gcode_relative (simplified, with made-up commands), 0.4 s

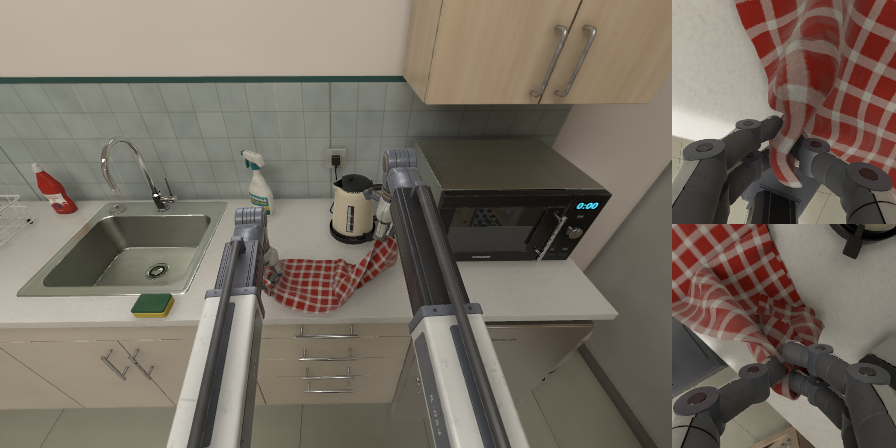R 684 -22 208, 12 2 -99, 89 -44 10, 0, tips 0 -7 144, 12 7 145, -12 6 146. L 564 304 81, 4 1 -100, 40 -92 1, 0, tips 0 10 147, 12 -8 148, -12 -7 147. Camera 46 15 763, 76 13 -63, 16 -99 0

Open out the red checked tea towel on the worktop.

T1 G91 G1 X18.6 Y-7.1 Z9.6 A3.6 B-2.1 C-14.5 S0.0
T2 G91 G1 X30.4 Y47.1 Z52.2 A1.2 B-2.8 C-4.3 S0.0
